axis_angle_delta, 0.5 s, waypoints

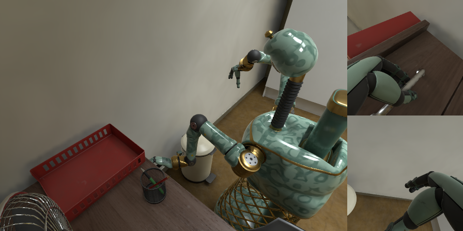R 349 -216 304, 0 0 -100, 81 -59 0, 81, tips 13 -10 103, 18 89 104, 3 90 105. L 438 347 50, 49 59 -64, -42 -49 -76, 10, tips 13 -29 105, 18 -55 105, 4 -49 105. Camera -29 650 819, 53 -55 -64, -74 -68 -3

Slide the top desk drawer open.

right position: 0.0 0.0 0.0
left position: 0.1 0.0 0.0; gripper: 0.0; thumb: 0.1 -1.5 -0.5; index: 0.0 0.8 -0.2; middle: 0.0 0.7 -0.2
